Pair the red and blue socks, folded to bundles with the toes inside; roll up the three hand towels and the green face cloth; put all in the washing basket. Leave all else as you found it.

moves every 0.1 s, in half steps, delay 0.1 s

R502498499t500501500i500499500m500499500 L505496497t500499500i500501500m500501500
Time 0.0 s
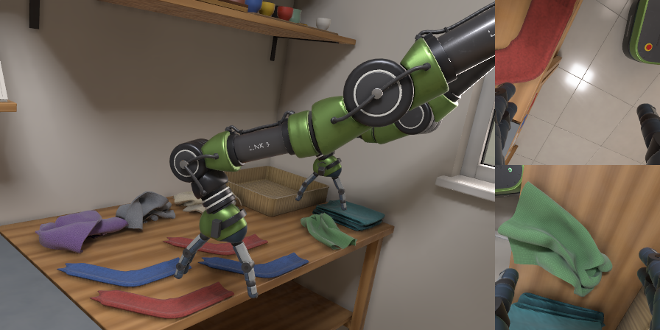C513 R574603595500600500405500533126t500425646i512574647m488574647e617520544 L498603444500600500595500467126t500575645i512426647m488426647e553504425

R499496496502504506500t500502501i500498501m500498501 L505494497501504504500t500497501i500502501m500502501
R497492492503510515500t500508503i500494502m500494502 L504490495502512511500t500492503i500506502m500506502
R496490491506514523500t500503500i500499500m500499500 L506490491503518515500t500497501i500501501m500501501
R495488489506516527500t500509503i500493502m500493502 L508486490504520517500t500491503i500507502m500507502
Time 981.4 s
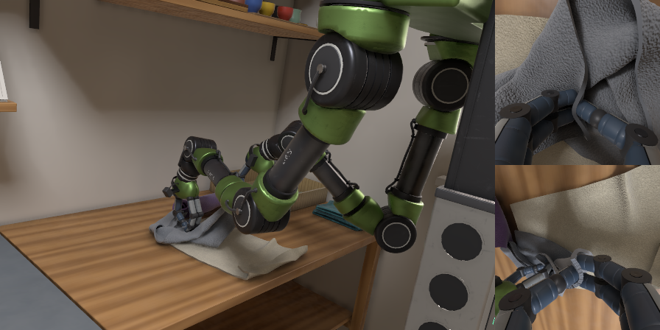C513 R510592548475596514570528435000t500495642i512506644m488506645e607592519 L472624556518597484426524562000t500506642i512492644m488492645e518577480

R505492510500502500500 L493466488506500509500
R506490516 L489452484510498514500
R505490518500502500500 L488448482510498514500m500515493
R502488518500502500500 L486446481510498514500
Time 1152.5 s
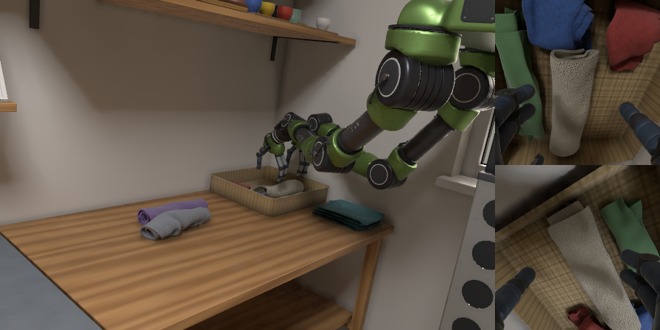C513 R561601694487599512542516411092t500445646i512554647m488554647e627576607 L534601665500597525425483564091t500555646i512446647m488446647e569556556

hold
hold
hold
hold
hold
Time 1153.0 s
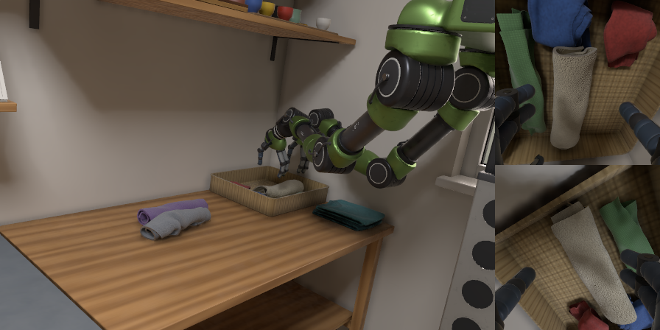C513 R561597694487599512542516411092t500445646i512554647m488554647e627575608 L535597665500597526424483563091t500555646i512446647m488446647e569556555

hold
R499496494 L500496496
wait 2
L499496497
hold
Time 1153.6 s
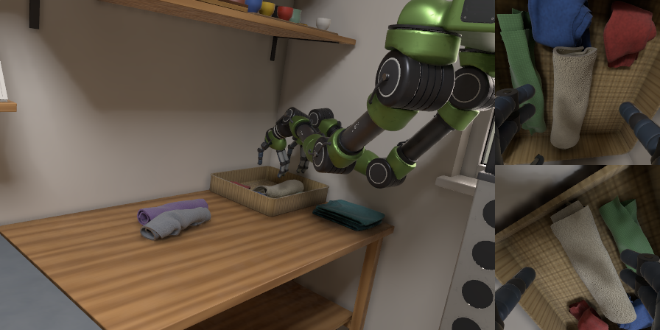C513 R561597693487599512542516411092t500445646i512554647m488554647e627575608 L535597664500597526424483563091t500555646i512446647m488446647e569556555

hold
R495488482501496498500 L494484465496498500500
R487478468499494497500 L489472436491496499500
R481470455498492496500 L483462411488496500500
R478468453496492495500 L482460406488496500500
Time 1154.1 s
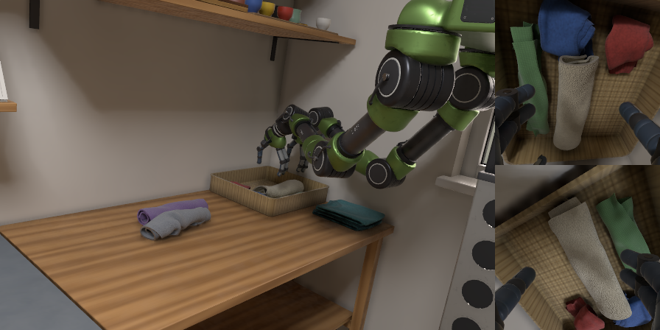C513 R560595690488599511544515412092t500445646i512554647m488554647e626575607 L534594658499597523423485563091t500555646i512446647m488446647e569559553

R476470452496492495500 L480462404487494499500
R472474451496492495500t500498500i500502500m500502500 L480466404487494499500
R464484444498492496500 L479474402489490498500
R456492439498492496500t500497500i500503500m500503500 L477482398491488499500
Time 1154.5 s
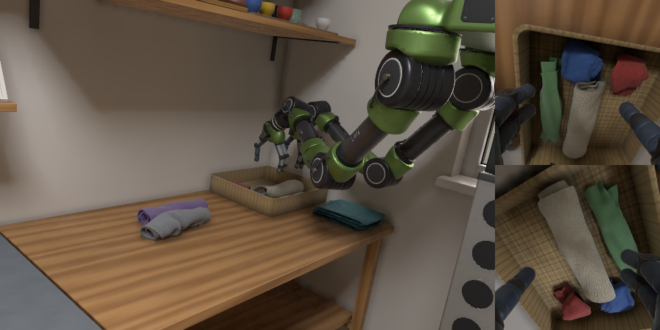C513 R555590682490599508549512414094t500444646i512555647m488555647e623575606 L530588642499599516421489561092t500555646i512446647m488446647e568566546

R449498435498494496500 L473488393492484497500
R444502431498494496500t500497500i500503500m500503500 L474492391492484497500
R442504430499494497500i500503500 L472494390492484497500
R442506430499492497500t500497500i500504500m500504500 L474496391492484497500
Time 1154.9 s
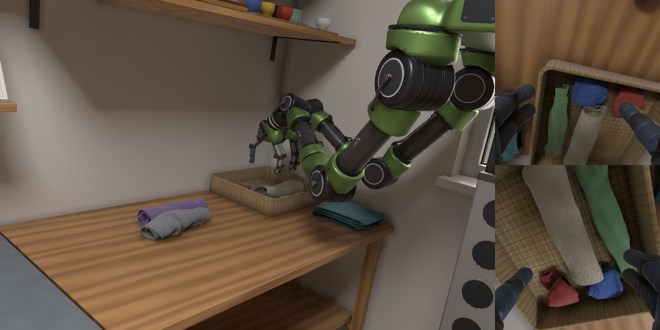C513 R546590671492599507553510416099t500441646i512558647m488558647e619574602 L526586625499599512416492554092t500555646i512446647m488446647e567573538

R442506430498492496500 L473496393492484497500
R441506432497492498500t500496500i500503500m500504500 L473496393493484496500
R441504432497492498500 L473496393493482496500
R441504432498492499500t500496500i500503500m500503500 L473496393492482497500
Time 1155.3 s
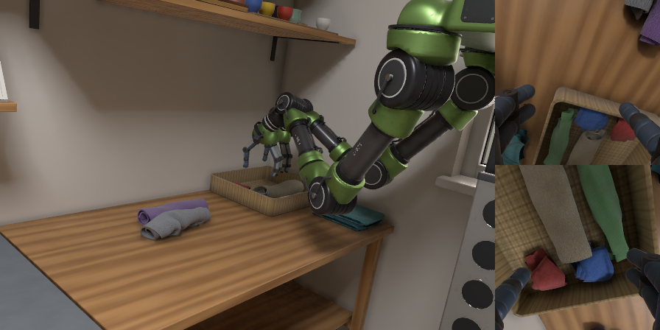C513 R536592660494600505557508418107t500438646i512561647m488562647e615574598 L521585606500600509411496546092t500555646i512446647m488446647e567578529

R442504430498494499500 L473496393492484497500
R442506430499494497500t500497500i500504500m500503500 L473496393494484498500
R444506431499494497500 L475496394494484498500
R442506430498492496500t500497500i500503500m500503500 L475496394492484497500
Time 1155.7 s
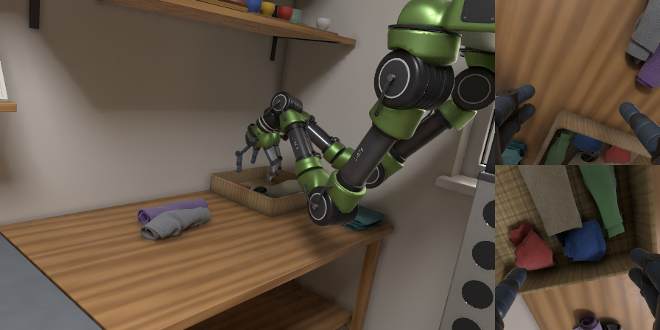C513 R526593648495600504560506420114t500434646i512565647m488565647e610572594 L516585588501600506407499537092t500555646i512446647m488446647e566582521

R443504433497492498500 L475494394492484497500
R443504433497492498500t500497500i500503500m500503500 L475494394492484497500
R443506433498492499500 L475496394492484497500
R442506430498492499500t500497500i500503500m500503500 L476496395494484498500
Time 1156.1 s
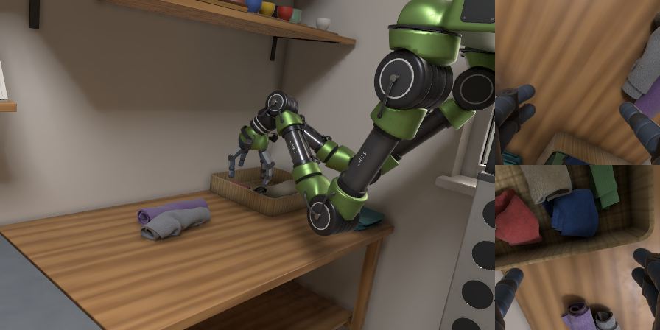C513 R515594636497600503564504423121t500430646i512568647m488568647e604569590 L511584569502600502404501528092t500555646i512446647m488446647e566585513

R444506431498492499500 L476496395494484498500
R443504433498494499500t500497500i500503500m500503500 L476494395494484498500
R443504433498494499500 L474494396492484497500
R443504433497494498500t500497500i500503500m500503500 L474494396492484497500
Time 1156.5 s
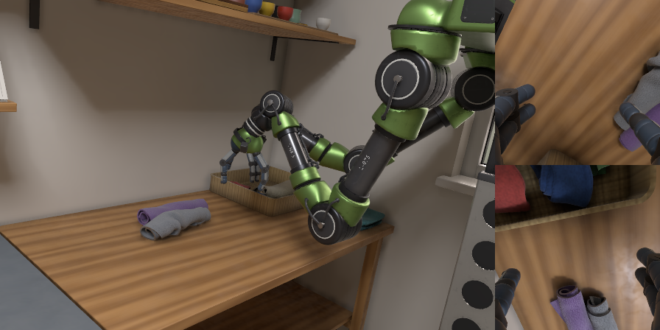C513 R505595625498600502567503426126t500427646i512572647m488572647e598565586 L507583551503600499402503518092t500555646i512446647m488446647e566587506

R444506431498492496500 L475496397492484497500
R448504436499492497500t500499500 L478496401494484498500
R465502454 L485496431
L495496464
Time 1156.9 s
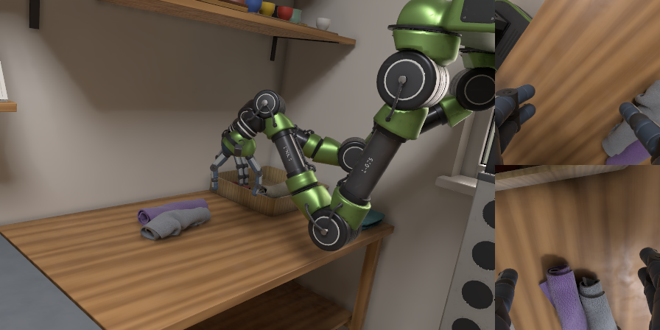C513 R495596613500600501570500429126t500425646i512574647m488574647e591559582 L502583534505600496401505509092t500555646i512446647m488446647e565588500

R497500493499500502500
hold
hold
hold
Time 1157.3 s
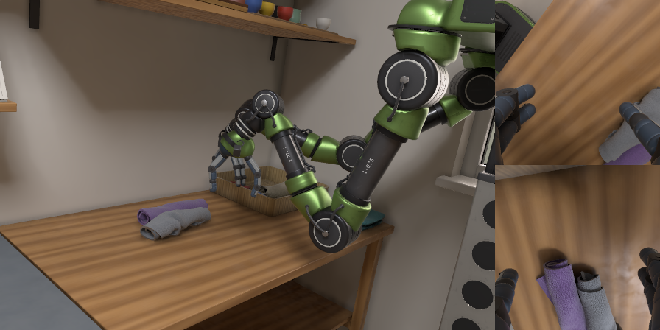C513 R494597612500600500571500429126t500425646i512574647m488574647e589557581 L502583531505600495400505508092t500555646i512446647m488446647e565589498

hold
hold
R505498503 L503500502
hold
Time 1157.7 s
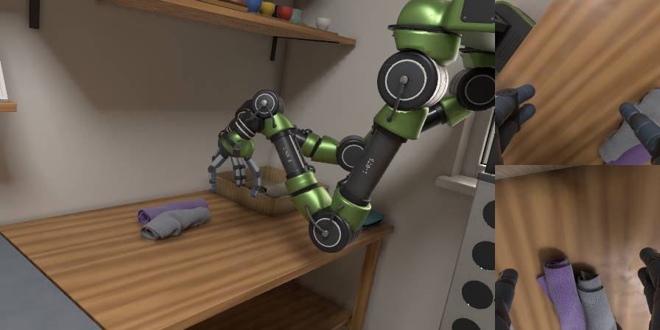C513 R494597611500600500571500429126t500425646i512574647m488574647e589558581 L502583531505600495400505508092t500555646i512446647m488446647e565589498

hold
R504498500 L503498502
hold
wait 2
B500503500
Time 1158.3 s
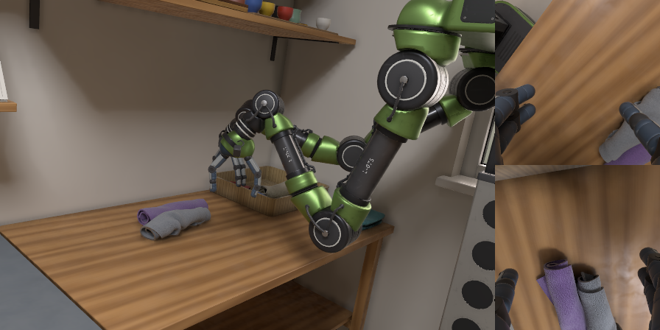C513 R494597612500600500571500429126t500425646i512574647m488574647e590558581 L502583531505600495400505508092t500555646i512446647m488446647e565589499

B500512500
B500526500
B500538500
B500547500
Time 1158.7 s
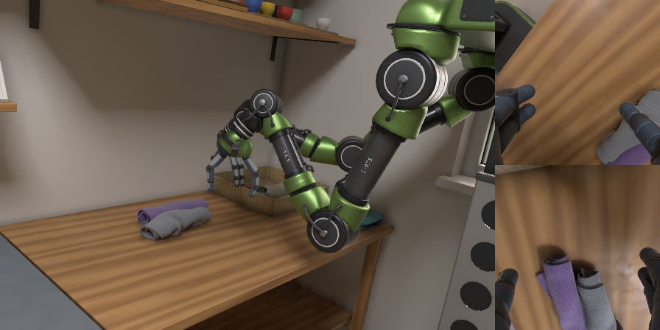C513 R491596609499600500571500429126t500425646i512574647m488574647e586558577 L499582529505600495400505508092t500555646i512446647m488446647e561589495

B501553500
B501556500
B500553500
B500548499
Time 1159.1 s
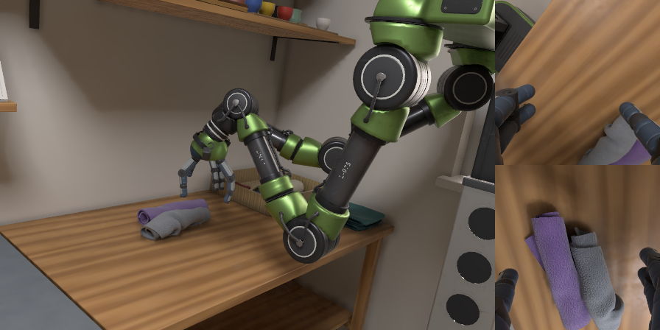C513 R475597591500600500571500429126t500425646i512574647m488574647e571558560 L483583511505600495400505508092t500555646i512446647m488446647e546589478

B501539499
B500528500
B500515501
hold
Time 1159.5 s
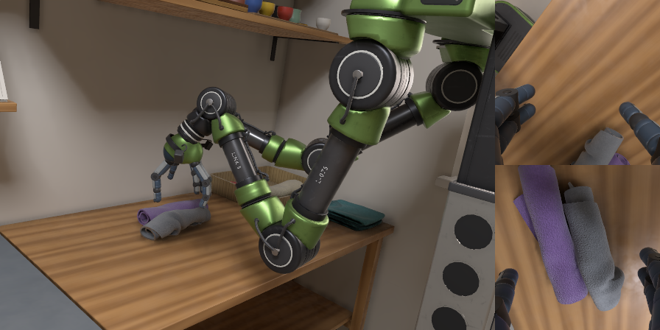C513 R463597578500600501571500429126t500425646i512574647m488574647e559558547 L470583498505600496400506508092t500555646i512446647m488446647e534589465

hold
hold
hold
hold
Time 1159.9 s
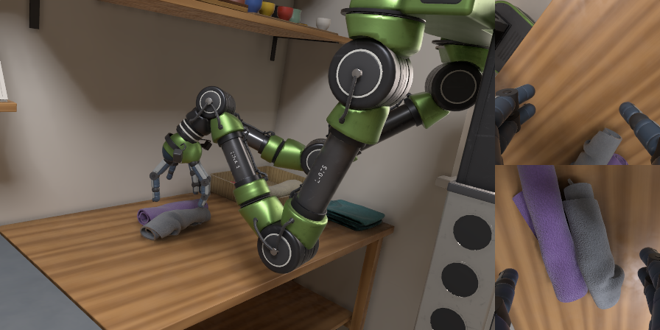C513 R463597578500600500571500429126t500425646i512574647m488574647e558558547 L471582498505600495400505508092t500555646i512446647m488446647e534589465

hold
hold
hold
hold
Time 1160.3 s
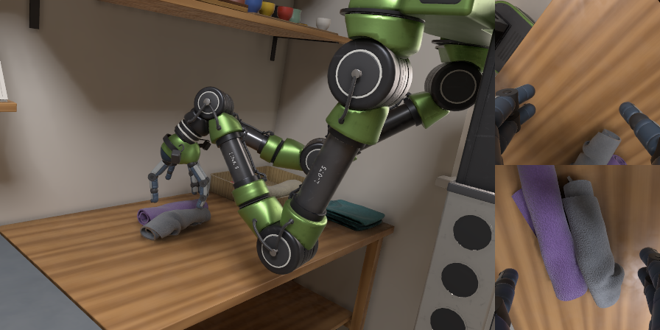C513 R462597577500600500571500429126t500425646i512574647m488574647e558558546 L470583497505600495400506508092t500555646i512446647m488446647e533589464

Rt500498499i500501499m500501499
Rt500491495i500509495m500509495
Rt500481489i500519489m500519489
Rt500477484i500524485m500524485
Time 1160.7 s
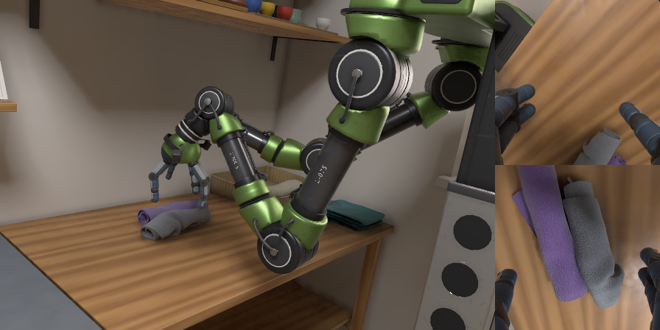C513 R463597578500600500571500429126t500422644i512576645m488576646e558558546 L470583497505600495400505508092t500555646i512446647m488446647e534589464

Rt500481486i500520486m500520486
hold
hold
Rt500498498
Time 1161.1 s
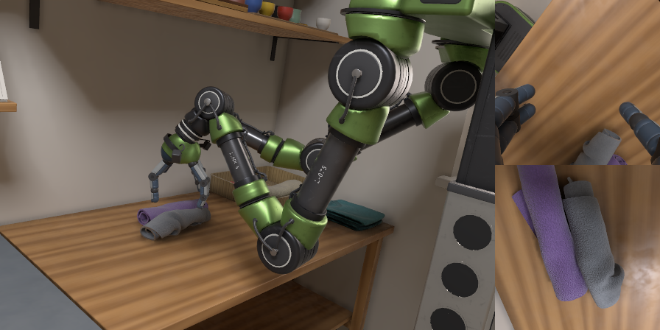C513 R462597578500600500571500429126t500400630i512599632m488599632e558558546 L470583497505600495400505508092t500555646i512446647m488446647e534589464

Rm500501499
R502508501t500501501i500499501m500499501
R501524503t500505504i500496503m500496503
R500540504500502500500i500494504m500494504
R497548505i500495503
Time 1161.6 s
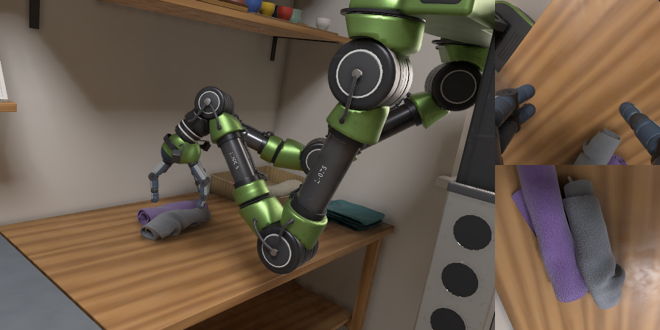C513 R462598578500600500571500429126t500398628i512600630m488600630e558558547 L470583497505600495400505508092t500555646i512446647m488446647e534589464

R497550505t500503501i500495502m500495502
R497550505499502502500t500503501i500496502m500495502
R500548504t500503502i500495503m500495503
R501544503t500505504m500496503
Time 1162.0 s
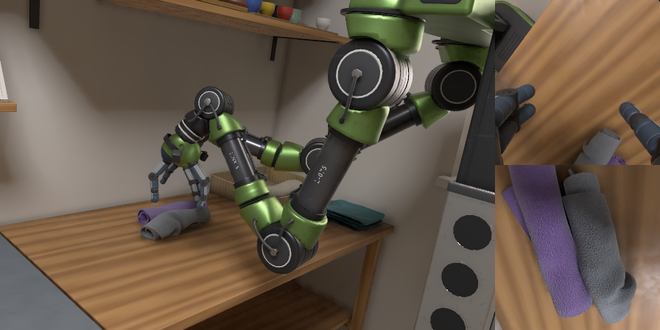C513 R461606579500600500570500429126t500403631i512594634m488594634e558558547 L470583497505600495400505508092t500555646i512446647m488446647e534589464

R501540503t500505504i500495503m500495504
R502538501t500503502i500496503
R503536499t500507505i500495504m500495504
R504536500t500504502i500501500m500499501
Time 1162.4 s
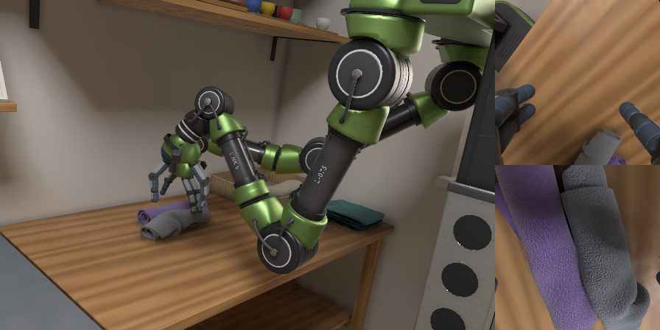C513 R461615579500600500569500428126t500408635i512588637m488588638e558557547 L470583497505600495400505508092t500555646i512446647m488446647e534589464

R503534499t500510505i500495502m500494503
R504532500t500504502i500496502m500496502
R503526499t500505503i500494503m500494503
R503518499t500513506i500488506m500488505
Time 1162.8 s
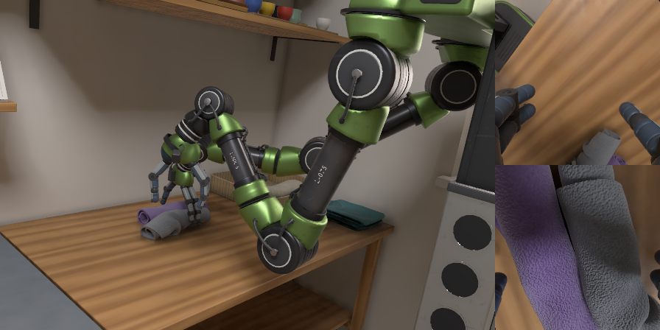C513 R461621579500600500569500428126t500416639i512585639m488584640e558557547 L470583497505600495400505508092t500555646i512446647m488446647e534589464

Rt500524508i500481507m500481507
R503502499t500497499i500502500m500503499
hold
hold
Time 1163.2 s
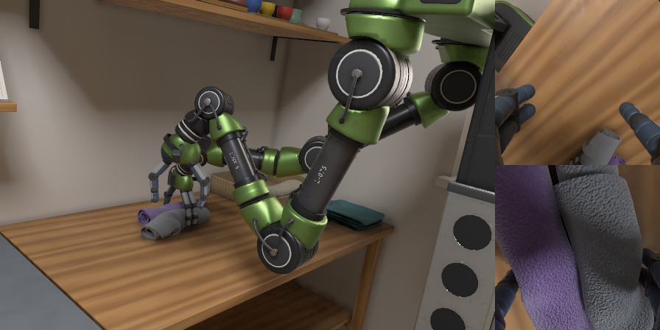C513 R461624579500600500569500428122t500431646i512571646m488571646e557556547 L470583497505600495400505508092t500555646i512446647m488446647e534589464

hold
Rt500498499
hold
Rt500502502i500497502m500497502
R503500502t500501500i500497501m500499500
Rt500505503i500494503m500496502
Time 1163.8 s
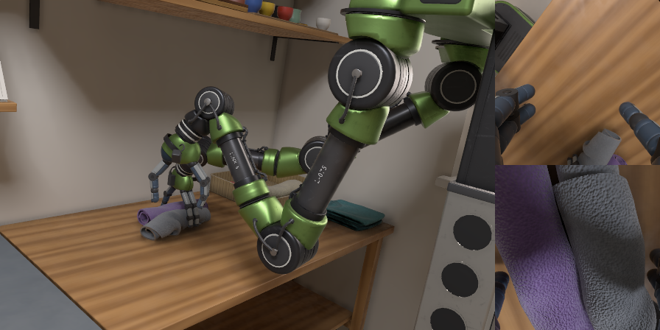C513 R461624579500600500569500428126t500417641i512582642m488581642e557557547 L470583497505600495400505508092t500555646i512446647m488446647e534589464

R503502502t500505503i500495503m500496503
R504504500501500498500t500507504m500493504
R504504500t500504502i500496502m500497502
R503502499t500505501i500495501m500495501
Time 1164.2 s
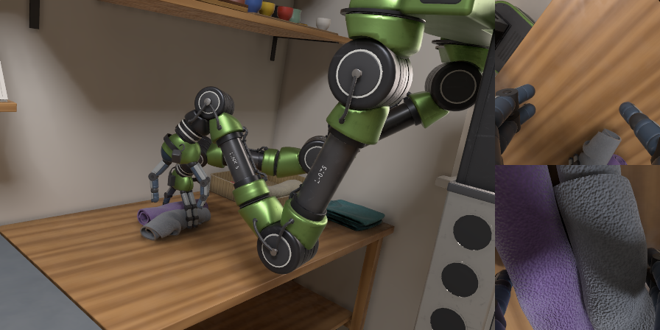C513 R461624579500600500569500428126t500422644i512577645m488578644e557556547 L470583497505600495400505508092t500555646i512446647m488446647e534589464

Rt500502501i500497501m500498501
Rt500507503i500494502m500494503
Rt500501500i500499500m500498500
Rm500499500
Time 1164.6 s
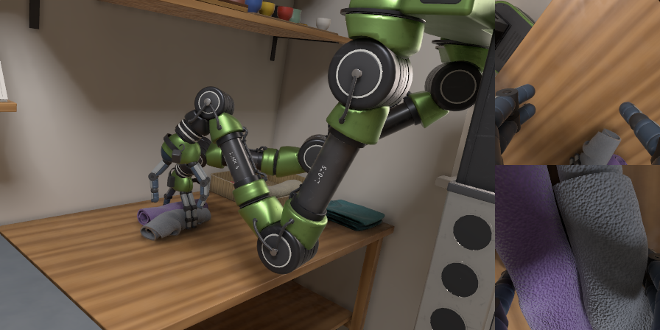C513 R461625579500600500569500428126t500427646i512572647m488573646e556556547 L470583497505600495400505508092t500555646i512446647m488446647e534589464

Rt500502500i500499500m500498500
Rt500500499i500501500m500501500
Rt500503501i500497501m500497501
Rt500501499i500498499m500497499
Rt500502500i500499500m500498500
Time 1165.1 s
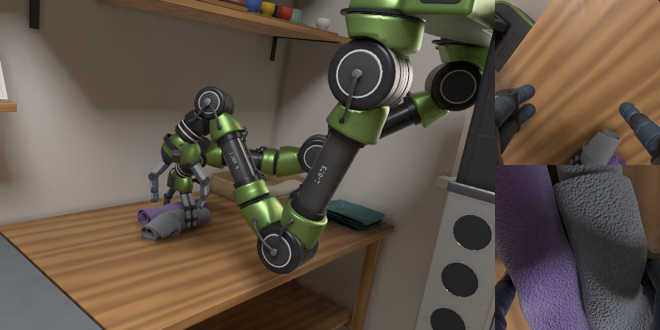C513 R461625579501600500569500428122t500430646i512569647m488570647e556556547 L470583497505600495400505508092t500555646i512446647m488446647e534589464

Rt500506501i500497501m500496501
Rt500499500i500500499m500500499
Rt500499500i500500499m500499500
Rt500503500i500498500m500497500
Rt500499500i500501500m500499500
